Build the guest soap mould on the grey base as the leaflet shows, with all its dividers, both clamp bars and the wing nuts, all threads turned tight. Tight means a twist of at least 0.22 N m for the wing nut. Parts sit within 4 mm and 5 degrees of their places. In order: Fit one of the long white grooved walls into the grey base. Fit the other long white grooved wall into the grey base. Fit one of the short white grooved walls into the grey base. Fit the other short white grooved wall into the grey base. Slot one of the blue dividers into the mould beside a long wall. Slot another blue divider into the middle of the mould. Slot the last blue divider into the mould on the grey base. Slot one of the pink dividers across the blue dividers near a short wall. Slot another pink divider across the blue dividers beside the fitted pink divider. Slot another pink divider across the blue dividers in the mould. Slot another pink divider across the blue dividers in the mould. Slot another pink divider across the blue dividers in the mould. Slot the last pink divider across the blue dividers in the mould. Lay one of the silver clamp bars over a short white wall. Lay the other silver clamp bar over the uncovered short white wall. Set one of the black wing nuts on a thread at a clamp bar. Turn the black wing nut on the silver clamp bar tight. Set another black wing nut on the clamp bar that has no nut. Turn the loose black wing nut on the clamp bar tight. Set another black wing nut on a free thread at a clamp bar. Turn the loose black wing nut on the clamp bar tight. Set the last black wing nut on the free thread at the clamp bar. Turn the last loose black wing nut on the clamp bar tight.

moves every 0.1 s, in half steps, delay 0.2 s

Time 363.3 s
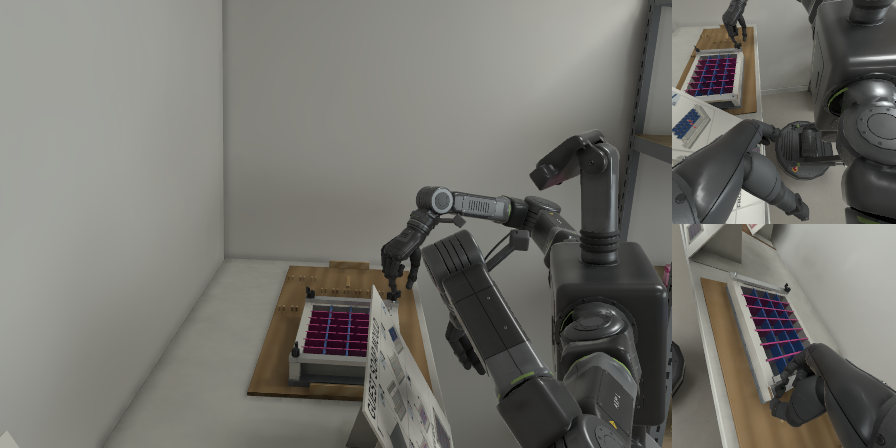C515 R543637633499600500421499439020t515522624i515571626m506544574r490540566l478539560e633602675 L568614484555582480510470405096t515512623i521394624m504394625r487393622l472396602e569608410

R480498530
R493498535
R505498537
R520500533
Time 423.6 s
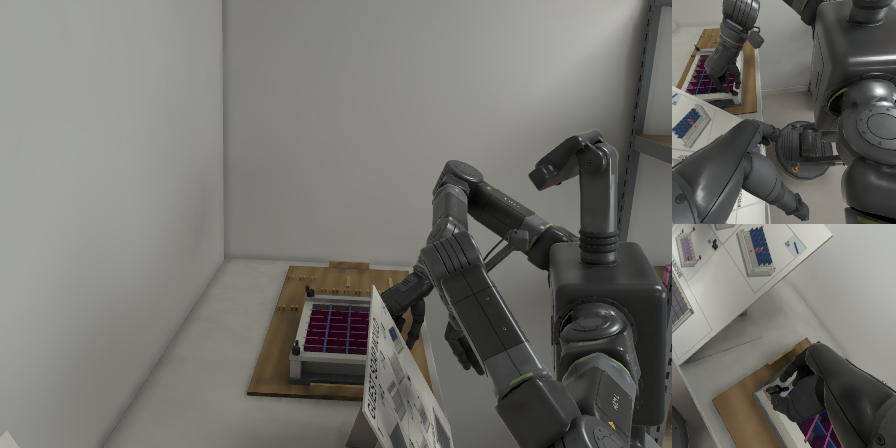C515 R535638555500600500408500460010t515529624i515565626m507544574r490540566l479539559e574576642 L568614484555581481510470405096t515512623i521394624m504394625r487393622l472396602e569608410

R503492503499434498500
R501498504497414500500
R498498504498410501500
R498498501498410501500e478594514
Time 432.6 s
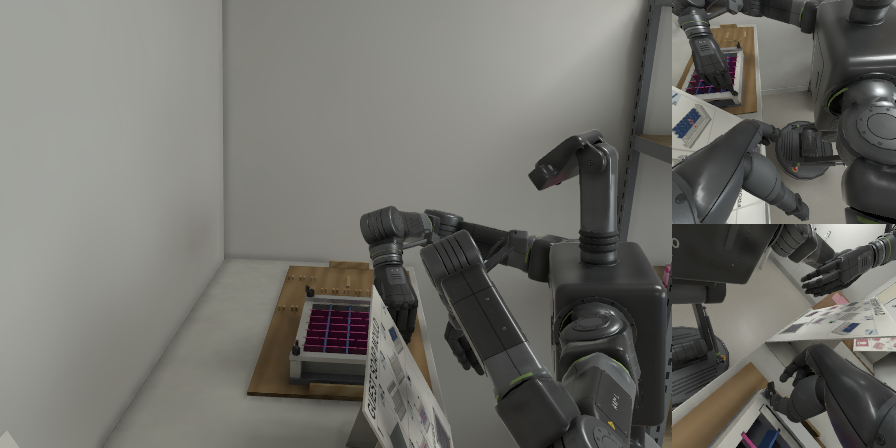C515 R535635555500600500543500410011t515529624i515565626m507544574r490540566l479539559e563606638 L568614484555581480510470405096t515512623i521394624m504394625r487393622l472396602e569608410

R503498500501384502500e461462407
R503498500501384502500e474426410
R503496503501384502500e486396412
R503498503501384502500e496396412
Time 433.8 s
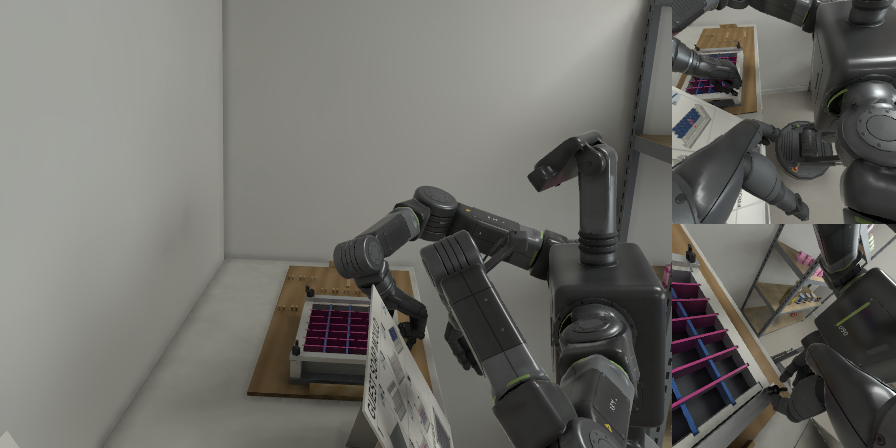C515 R535640556501600500592500540011t515529624i515565626m507544574r490540566l479539559e553585606 L568614484555581480510470405096t515512623i521394624m504394625r487393622l472396602e568609410

R503498503499574498500
R503498503498554501500
R503500500500526500500
hold
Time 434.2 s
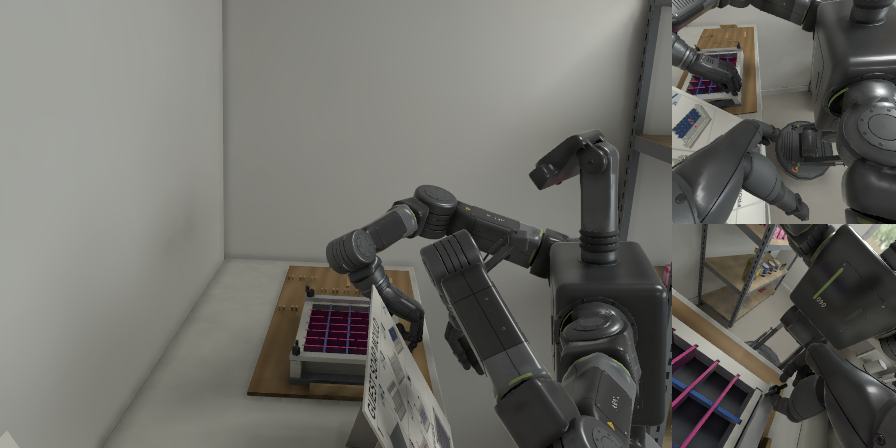C515 R535640555500600500600500495011t515529624i515565626m507544574r490540566l479539559e555586613 L568614484555582481510470405096t515512623i521394624m504394625r487393622l472396602e569608410

hold
hold
hold
hold
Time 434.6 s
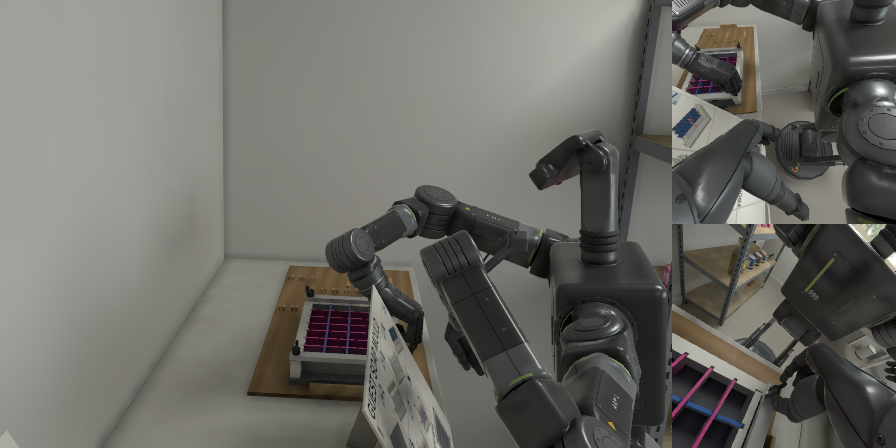C515 R535640555500600500599500489011t515529624i515565626m507544574r490540566l479539559e555586615 L568614484555581481510470405096t515512623i521394624m504394625r487393622l472396602e569608410

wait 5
Re498508501
Re495528507
Re491548508
Re491556508
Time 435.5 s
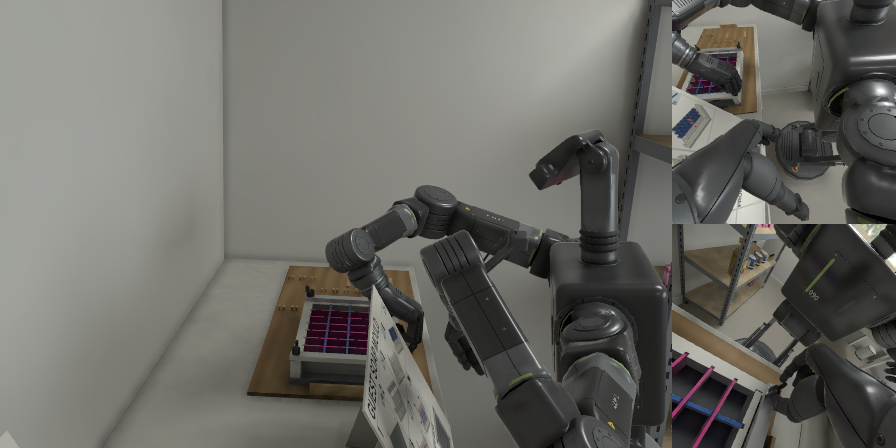C515 R535640555500600500599500489011t515529624i515565626m507544574r490540566l479539559e555587615 L568614484555581481510470405096t515512623i521394624m504394625r487393622l472396602e569608410

Re491558502
Re492560496
R501498502500506500500e496558501
R503498503500530500500e501542517
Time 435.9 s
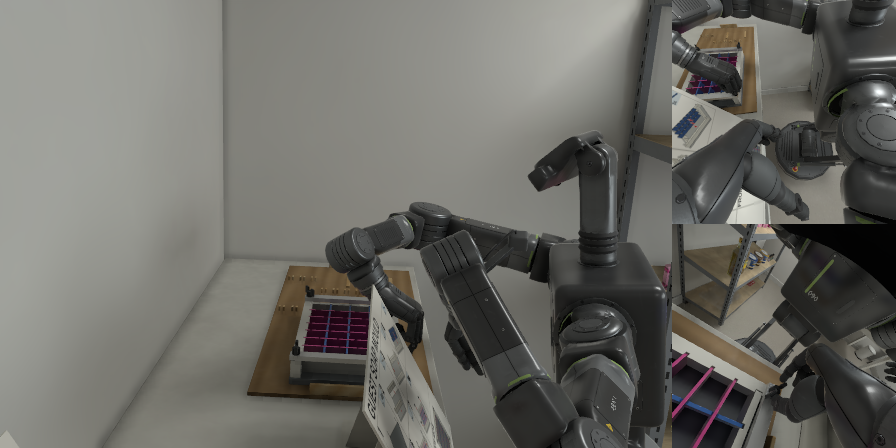C515 R535640555500600500599500489011t515529624i515565626m507544574r490540566l479539559e553597616 L568614484555581481510470405096t515512623i521394624m504394625r487393622l472396602e568608410

R503498503500556500500
R503498503500572500500
R504498502498576501500e523502562
R503498500498578501500i500499500
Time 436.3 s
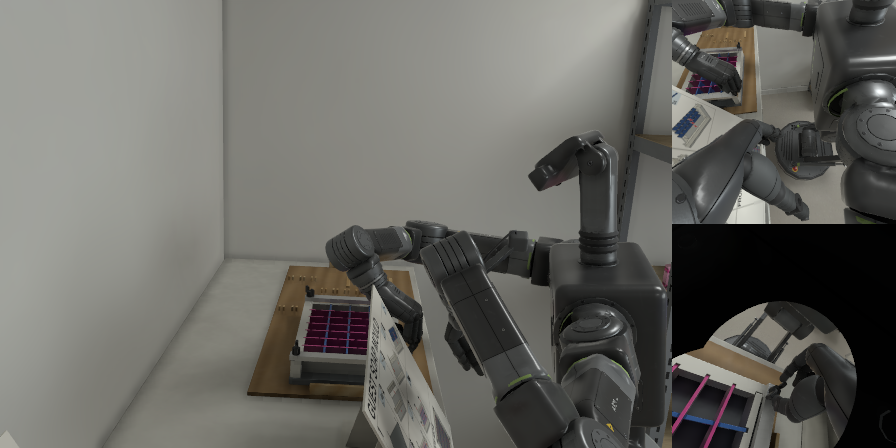C515 R535640555500600500596500471011t514528624i515565626m507544574r490540566l479539559e554605620 L568614484555581481510470405096t515512623i521394624m504394625r487393622l472396602e569608410

R504498502500578500500t502501500
R503498503499578498500t503501500e533496564
R503498503499578498500t504501500
R503498503498576501500t505502500i500499499
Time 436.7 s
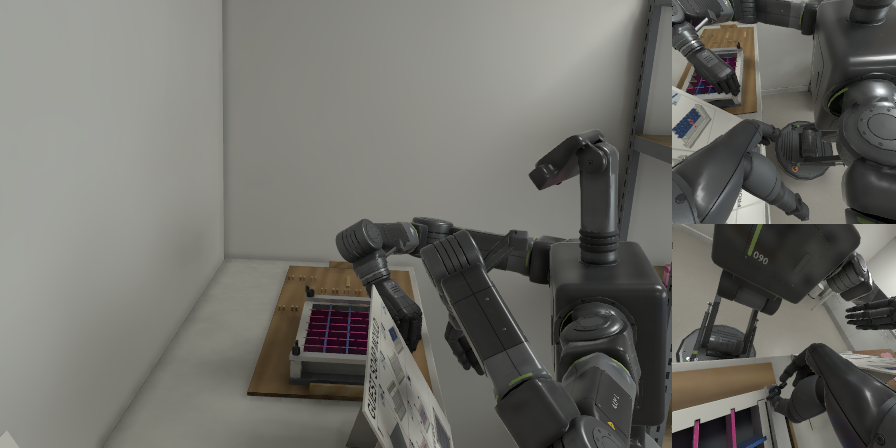C515 R535640555500600500569500427012t513528624i515565626m507544574r490540566l479539559e559606632 L568614484555581481510470405096t515512623i521394624m504394625r487393622l472396602e569608410

R504498502498576501500e538478554
R505498503498576501500t506502500
R505498503500578500500
R507498502500578500500t507501500
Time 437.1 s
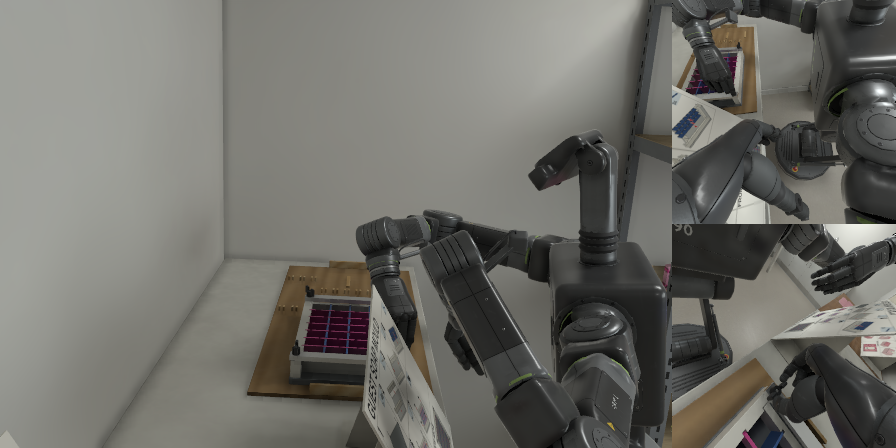C515 R535640555500600500524500403011t512528624i515565625m507544574r490540566l479539559e566604643 L568614484555581481510470405096t515512623i521394624m504394625r487393622l472396602e569608410

R506498500500578500500t508501500
R507498502500578500500e524444513
R507498502500578500500t509501500i500497500
R508498501498578501500t510501500
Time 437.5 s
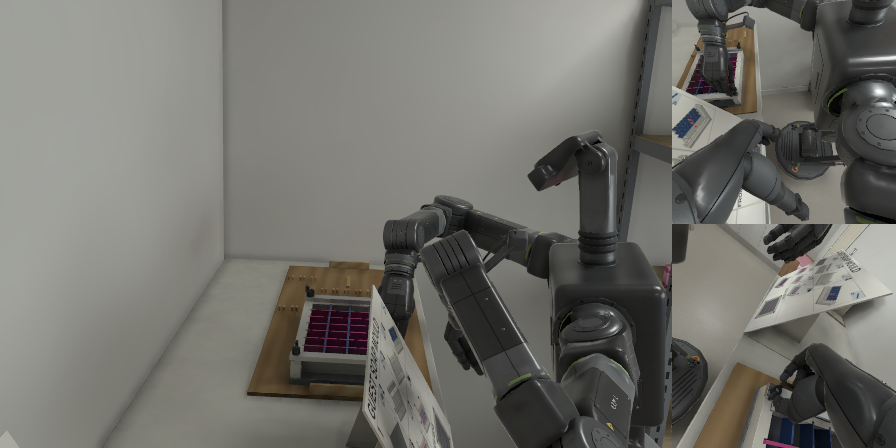C515 R535640555500600500472500404011t512529624i515566625m506544574r490540566l479539559e573597649 L568614484555581481510470405096t515512623i521394624m504394625r487393622l472396602e569608410

R507498499498576501500t511501500
R506498500500560500500t513501500i500496499
R506498500500542500500
R507498502500530500500t515501500i499495499
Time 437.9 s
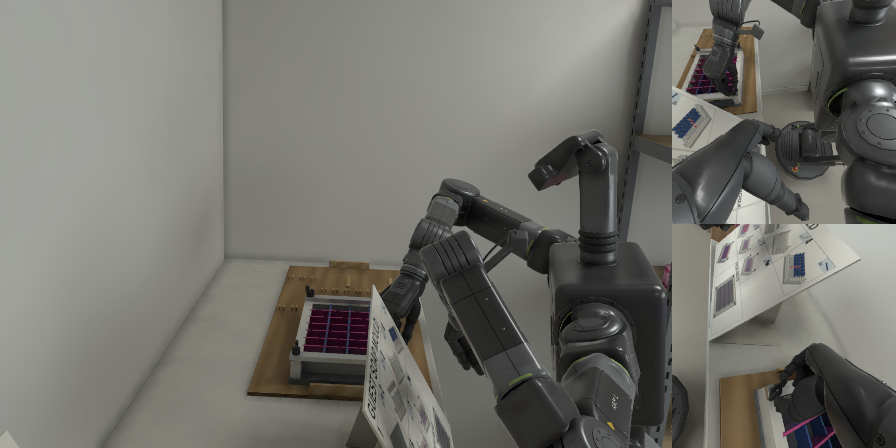C515 R535640555500600500428499430011t510529624i516567626m506544574r490540566l479539559e575587649 L568614484555581480510470405096t515512623i521394624m504394625r487393622l472396602e569608410

R508498501500528500500t516501500
R503498500500494500500
Rt517501499
R504498502500488500500t518502499i499495498
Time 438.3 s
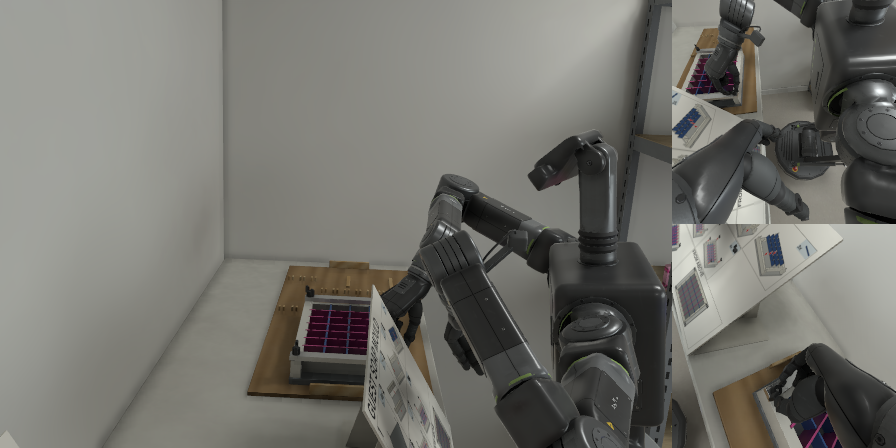C515 R535640555499600499414499449011t510529624i516566626m506544574r490540566l479539559e573585646 L567614484555581480510470405096t515512623i521394624m504394625r487393622l472396602e569608410

Rt517503499
hold
R506496500500490500500i498495499
R506496500500458500500t517503499
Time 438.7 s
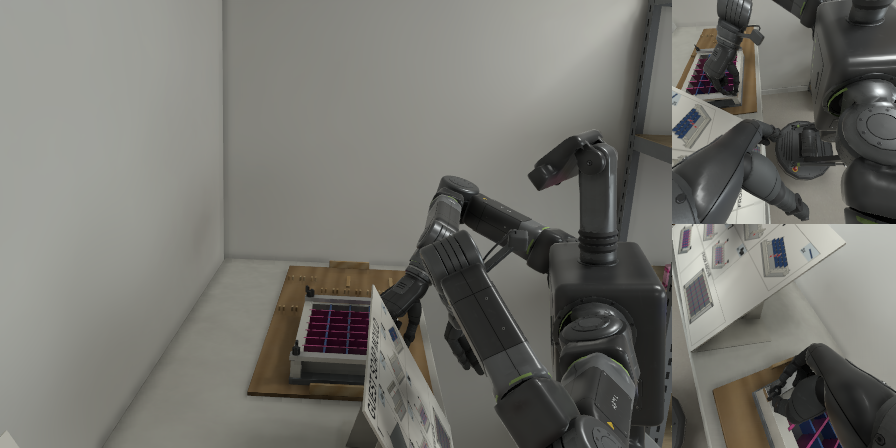C515 R534640556499600499418499442012t513528624i516565625m506544574r490540566l479539559e574586647 L568614484555581480510470405096t515512623i521394624m504394625r487393622l472396602e569608410

R506498500500430500500
R507498499500414500500t516504499
R509496498500412500500t512503499e483566499
R507496496499434498500t508503499
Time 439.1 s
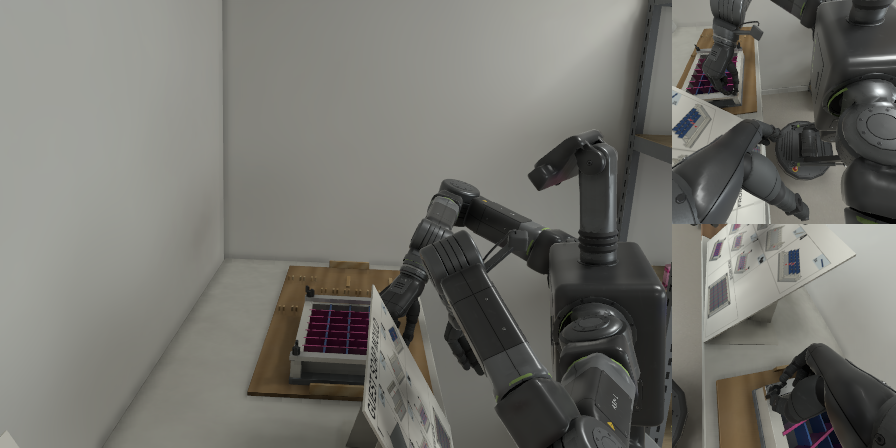C515 R534640556500600499435499424011t519528624i515564625m506544574r490540566l479539559e575589650 L568614484555581481510470405096t515512623i521394624m504394625r487393622l472396602e569608410

R506498498499464498500t506503499i499502500
Rt500503500i499504501
Rt498503500
Rt497503500
